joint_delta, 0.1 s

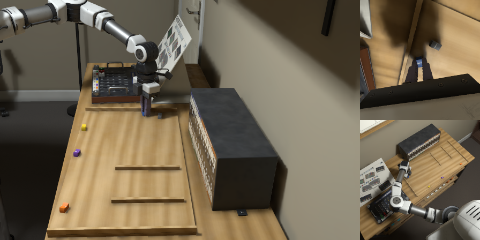R joints -50 98 106 93 82 74 -76, 781 51 825, -1 0 -100, 58 -82 -1, 12. Torso joints 626. Base. Camera 874 -1287 1462, 2 89 -45, 100 0 5

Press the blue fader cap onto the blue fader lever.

R500500500500500500500488
